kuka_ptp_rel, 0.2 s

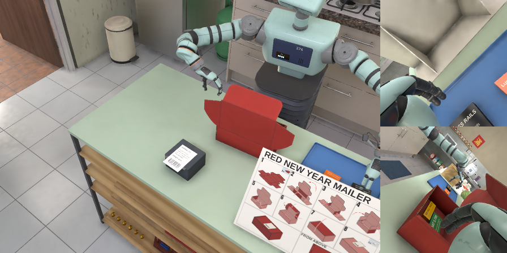R joints 69 68 -28 92 145 -94 -17, 549 -211 152, 3 20 -98, 12 97 20, 60, tips 12 3 104, 18 75 105, 4 76 105. L joints 59 76 -30 74 97 -73 26, 648 466 63, 0 0 -100, -100 5 0, 68, tips 12 1 105, 18 -80 105, 3 -80 106. Torso joints 143. Base. Camera 1605 275 1102, -61 -34 -71, -50 87 1

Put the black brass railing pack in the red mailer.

R: GRIP(59.7)
L: PTP_REL {A1 -1.18, A2 -0.43, A3 0.07, A4 -0.13, A5 -0.77, A6 1.43, A7 -0.70}
L: GRIP(65.0)
L: SET_thumb({thumb_x 0.4, thumb_y -3.9, thumb_z 0.5})
L: SET_index({index_x 0.1, index_y 2.8, index_z 0.6})
L: SET_middle({middle_x 0.0, middle_y 1.1, middle_z 0.0})
